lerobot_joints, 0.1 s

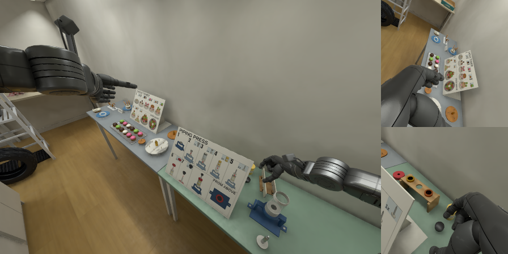R joints 94 76 -112 117 60 -34 71, 445 -271 204, 2 42 -91, 99 -10 -2, 36, tips 15 11 125, 15 82 126, 6 44 74, -10 40 66, -21 39 60. L joints -7 134 23 123 -111 55 -8, 493 301 543, 83 -37 -43, -29 -93 23, 96, tips 15 12 123, 21 -106 124, 4 -106 125, -13 -107 122, -28 -104 102. Torso joints 386. Base. Head 6 36. Camera 77 9 694, 81 9 -58, 11 -99 0
{"right_j1.pos": 93.9, "right_j2.pos": 75.8, "right_j3.pos": -112.0, "right_j4.pos": 117.3, "right_j5.pos": 60.3, "right_j6.pos": -34.4, "right_j7.pos": 70.9, "right_grip.pos": 38, "right_thumb_x.pos": 15.3, "right_thumb_y.pos": 11.5, "right_thumb_z.pos": 124.6, "right_index_x.pos": 15.1, "right_index_y.pos": 82.2, "right_index_z.pos": 125.7, "right_middle_x.pos": 6.4, "right_middle_y.pos": 43.6, "right_middle_z.pos": 73.9, "right_ring_x.pos": -9.7, "right_ring_y.pos": 40.4, "right_ring_z.pos": 66.2, "right_little_x.pos": -21.2, "right_little_y.pos": 39.4, "right_little_z.pos": 59.6, "left_j1.pos": -7.1, "left_j2.pos": 133.9, "left_j3.pos": 23.2, "left_j4.pos": 123.1, "left_j5.pos": -110.9, "left_j6.pos": 55.2, "left_j7.pos": -7.9, "left_grip.pos": 100, "left_thumb_x.pos": 15.0, "left_thumb_y.pos": 12.0, "left_thumb_z.pos": 123.1, "left_index_x.pos": 21.1, "left_index_y.pos": -105.6, "left_index_z.pos": 124.2, "left_middle_x.pos": 3.9, "left_middle_y.pos": -106.2, "left_middle_z.pos": 125.3, "left_ring_x.pos": -12.6, "left_ring_y.pos": -106.9, "left_ring_z.pos": 121.5, "left_little_x.pos": -28.1, "left_little_y.pos": -104.4, "left_little_z.pos": 102.2, "t1.pos": 385.6, "forward.pos": 0.0, "left.pos": 0.0, "turn_left.pos": 0.0, "pan.pos": 6.4, "tilt.pos": 35.7}

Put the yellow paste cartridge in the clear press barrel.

{"right_j1.pos": 91.2, "right_j2.pos": 69.6, "right_j3.pos": -115.8, "right_j4.pos": 102.5, "right_j5.pos": 74.3, "right_j6.pos": -18.9, "right_j7.pos": 59.8, "right_grip.pos": 39, "right_thumb_x.pos": 15.3, "right_thumb_y.pos": 10.8, "right_thumb_z.pos": 124.6, "right_index_x.pos": 15.1, "right_index_y.pos": 82.6, "right_index_z.pos": 125.8, "right_middle_x.pos": 6.4, "right_middle_y.pos": 43.6, "right_middle_z.pos": 74.1, "right_ring_x.pos": -9.8, "right_ring_y.pos": 40.4, "right_ring_z.pos": 66.3, "right_little_x.pos": -21.0, "right_little_y.pos": 39.4, "right_little_z.pos": 59.7, "left_j1.pos": -7.1, "left_j2.pos": 133.9, "left_j3.pos": 23.2, "left_j4.pos": 123.1, "left_j5.pos": -110.9, "left_j6.pos": 55.2, "left_j7.pos": -7.8, "left_grip.pos": 100, "left_thumb_x.pos": 15.0, "left_thumb_y.pos": 11.9, "left_thumb_z.pos": 123.1, "left_index_x.pos": 21.1, "left_index_y.pos": -105.6, "left_index_z.pos": 124.2, "left_middle_x.pos": 3.9, "left_middle_y.pos": -106.2, "left_middle_z.pos": 125.3, "left_ring_x.pos": -12.6, "left_ring_y.pos": -106.9, "left_ring_z.pos": 121.5, "left_little_x.pos": -28.1, "left_little_y.pos": -104.4, "left_little_z.pos": 102.2, "t1.pos": 385.6, "forward.pos": 0.0, "left.pos": 0.0, "turn_left.pos": 0.0, "pan.pos": 6.4, "tilt.pos": 35.7}
